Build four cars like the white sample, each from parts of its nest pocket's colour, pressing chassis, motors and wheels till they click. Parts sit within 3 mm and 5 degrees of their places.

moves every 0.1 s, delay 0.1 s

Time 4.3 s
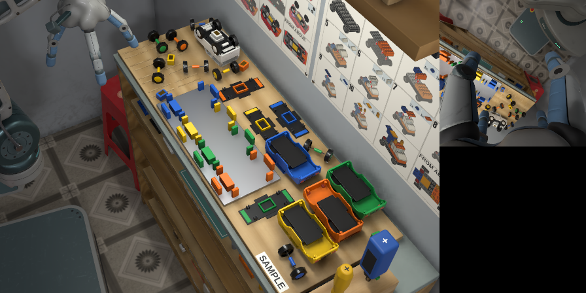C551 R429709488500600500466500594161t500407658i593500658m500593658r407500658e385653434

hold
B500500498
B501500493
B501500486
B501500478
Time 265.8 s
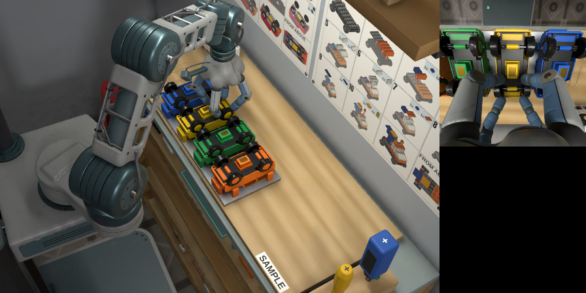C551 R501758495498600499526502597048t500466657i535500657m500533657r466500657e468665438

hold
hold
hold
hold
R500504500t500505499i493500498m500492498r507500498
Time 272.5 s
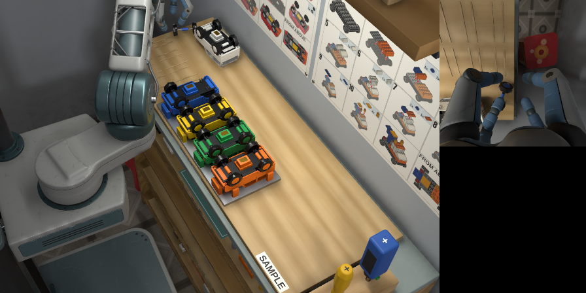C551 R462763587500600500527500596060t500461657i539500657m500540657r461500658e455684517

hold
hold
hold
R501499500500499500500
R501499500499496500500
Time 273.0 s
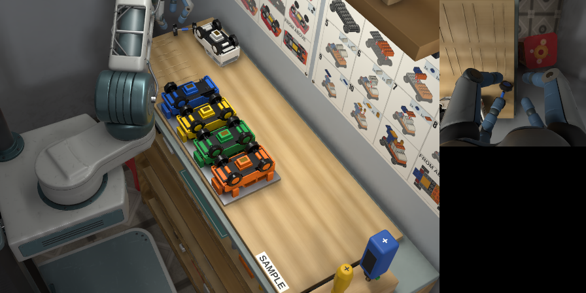C551 R462762587500600500527500596060t500461657i539500657m500540657r460500657e455684516

R504499500499488499500
R506500500498479499500
R509500500497470499500
R511500501496464499500
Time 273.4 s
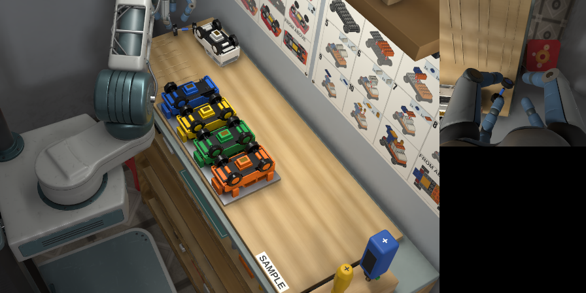C551 R464762587501600498504502600060t500461657i539500657m500540657r460500657e455685517

R512500502495461500500
R511500502494460500500
R512500501494461500500
R511500500495463500500
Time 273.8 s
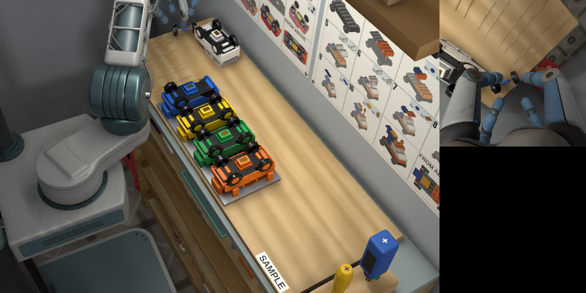C551 R469762588504600492450509586060t500461657i539500657m500540657r460500657e453688522

R509500500496469501500
R506500500496477501500
R503501500497487500500
R500501499499494499500
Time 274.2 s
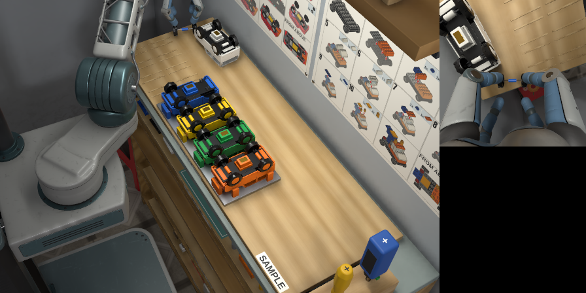C551 R473761588505599488420511559060t500461657i539500657m500540657r460500657e449689528

hold
hold
hold
hold
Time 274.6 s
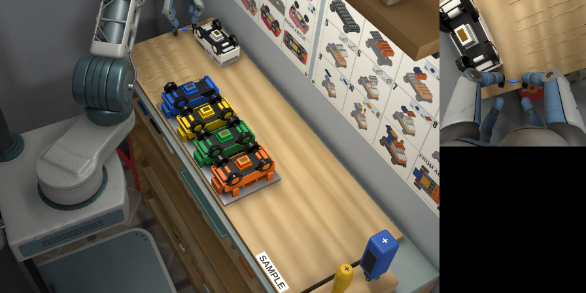C551 R473762588506599488418512556060t500461657i539500657m500540657r460500657e447689529

hold
hold
hold
R501505500500501500500
R501510500500502500500
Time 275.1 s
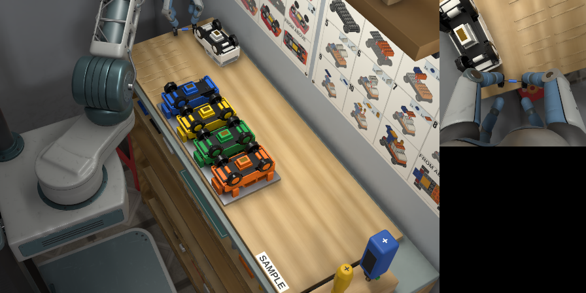C551 R473762588507599488418512556060t500461657i539500657m500540657r460500657e447689529

R501516499500502500500
R501517498500502500500
R501514498
R501509499
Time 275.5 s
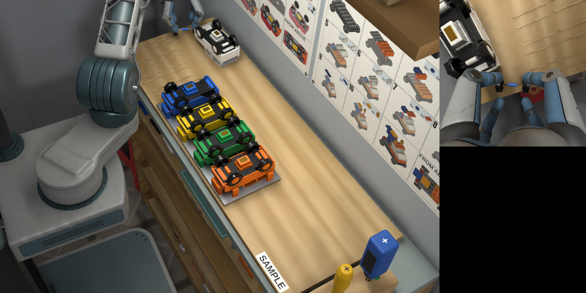C551 R473768587507599487420513559060t500461657i539500657m500540657r460500657e450690528

hold
hold
hold
Rt500504500i495500500m500495500r504500500
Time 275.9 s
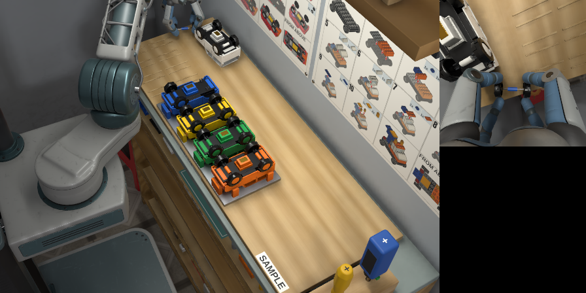C551 R473770587506599488420513559060t500461657i539500657m500540657r460500657e451691528

hold
Rt500504500r504500500
Rt500504500i501500500m500501500r504500500
Rt500504500i501500500m500501500r504500500
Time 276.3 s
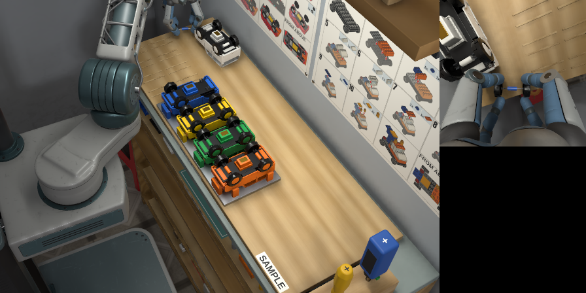C551 R473770587506599488420512559052t500465657i536500658m500536657r464500657e451691528

Rt500501500r499500500
Rt500502500i494500499m500494499r504500499
Rt500503499i492500498m500492498r506500498
Rm500492498r507500498
Rt500504498
hold
Rt500503499
Ri494500498
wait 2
R500497500
R500491500
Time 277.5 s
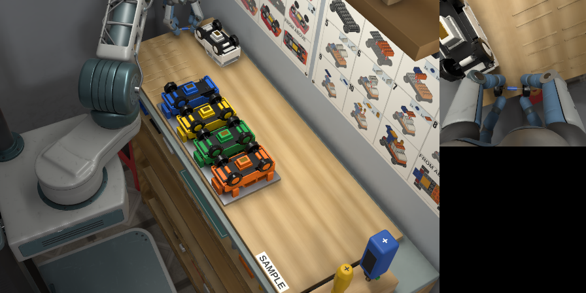C551 R473770587506599488420512559048t500467657i534500657m500535657r466500657e451691528

R500478499
R501466498500501500500
R502460492500504499500e479485503
R502460483501507499500e480471493
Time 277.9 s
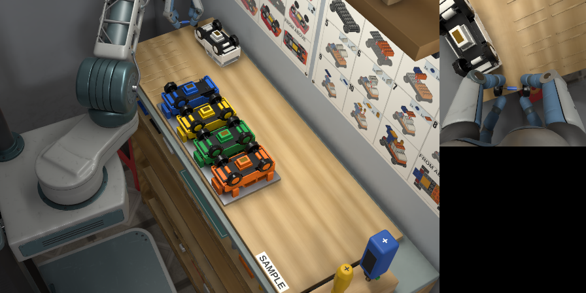C551 R474761587506599488420512559048t500468657i534500657m500535657r467500657e448688528

R506466468501514499500e486456474
R510475453501521498500
R512487444502525498500
R512496441503527499500
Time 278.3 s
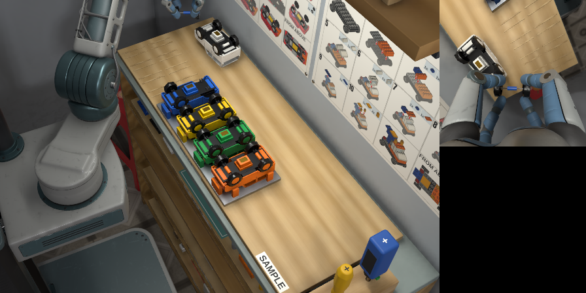C551 R476747575506599489434512574048t500468657i534500657m500535657r467500657e442672519

R513500439502529500500
R514500438502529500500
R514500438502529499500
R513500439501529499500
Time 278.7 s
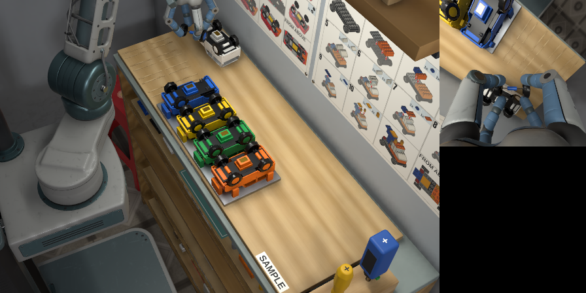C551 R482746550503600492469508595048t500468657i534500657m500535657r467500657e440659500

R513500441501528500500
R513500444501526500500e491493474
R511500453501522500500e492495481
R508500465500516500500e495497487
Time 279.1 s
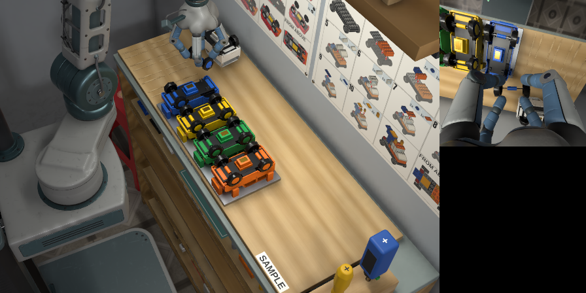C551 R488746525501600495510505599048t500468657i534500657m500535657r467500657e436654485

R506501479499510501500
R503502490
R500508498500501500500
R500515500
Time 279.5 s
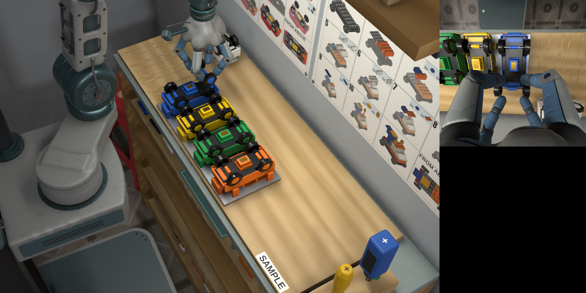C551 R490746515500600495526505596048t500468657i534500657m500535657r467500657e435653481

R500515500
R500510500
R500504500
hold
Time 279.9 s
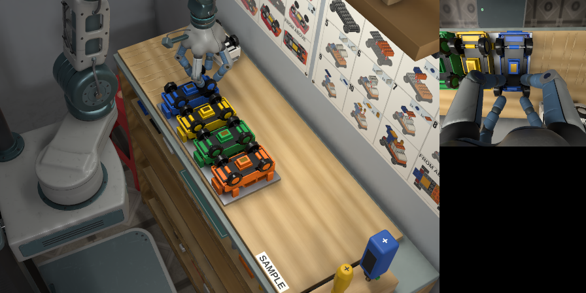C551 R490752515500600495527505596048t500468657i534500657m500535657r467500657e437653482

R500500500
hold
R500501500
R499503501
R499505501
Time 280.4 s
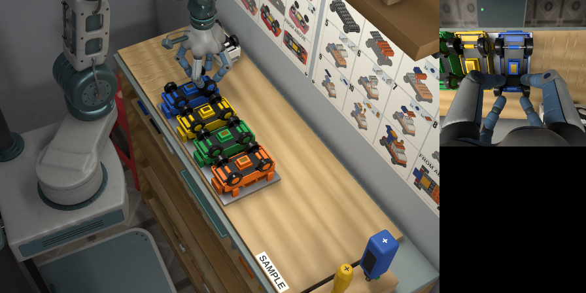C551 R490752515500600495527505596048t500468657i534500657m500535657r467500657e437653483

R499507501
R499509500
R500509500
R500508500
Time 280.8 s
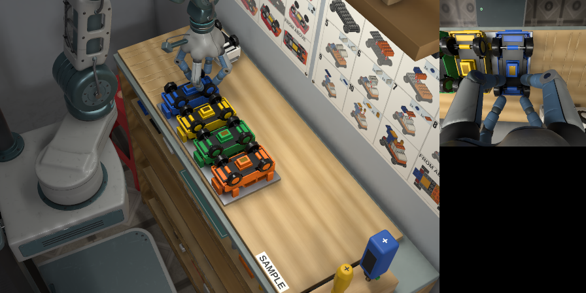C551 R490756515500600495527505596048t500468657i534500657m500535657r467500657e438654483

R500510500
R500512500
R500513500
R500517500
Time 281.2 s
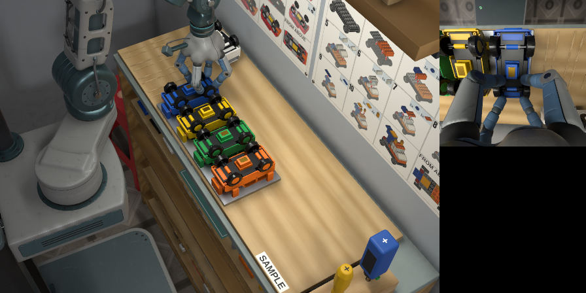C551 R490758515501600495527504596047t500468656i534500657m500534657r468500656e439654485

R500518499
R500516499
R500507499
R500498499
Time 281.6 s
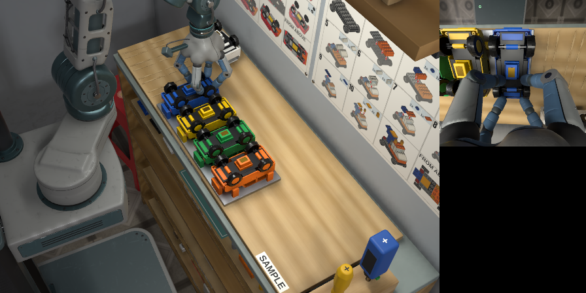C551 R490759515501600496527504596047t500468656i534500656m500534656r468500656e440654485

R500494499
R500493499
R500494500
hold
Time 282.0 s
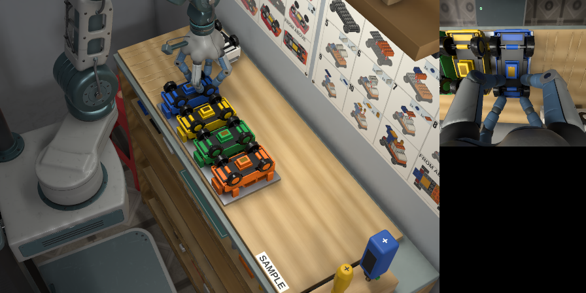C551 R490757515500600495527504596048t500468657i534500657m500534657r468500656e438654484

hold
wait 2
R500504500r503500499
R500507500t500499500i498500500m500499500r499500500
R500506499t500495501i503500501m500503501r495500501
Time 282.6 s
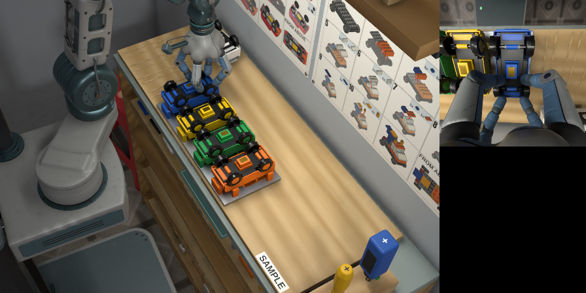C551 R490757515500600495527505596048t500468657i534500657m500534657r468500656e439654484

Rt500494501i504500501m500505501r493500501
R500500500t500494501i505500500m500505500r493500501
Rt500496500i504500500m500504500r494500501
Rt500499500i502500500m500502500r498500500
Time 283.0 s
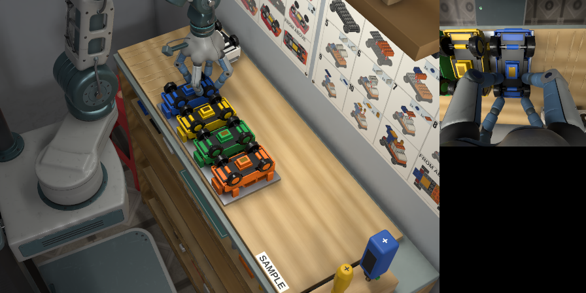C551 R490758515500600495527505596059t500461658i538500657m500539658r462500657e439654484

Rm500499500
R500498499m500499500r501500500
R500494499
R499485499
R497476499t500494500i505500500m500506500r494500500
